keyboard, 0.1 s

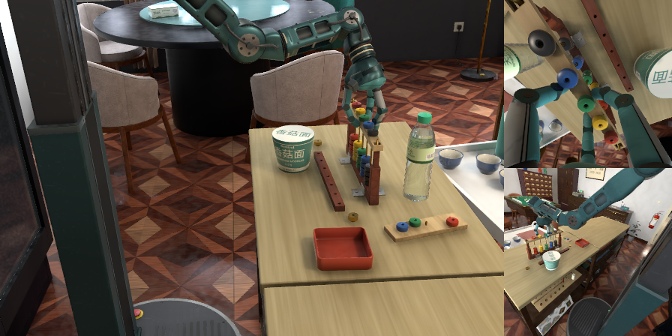R 261 533 1278, 0 100 -1, -53 1 85, 48, tips 0 -41 153, 12 7 154, -35 20 153. Base. Camera 1492, -2 46 89, 100 4 0

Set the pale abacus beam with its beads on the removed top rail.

> r6 j1 x15
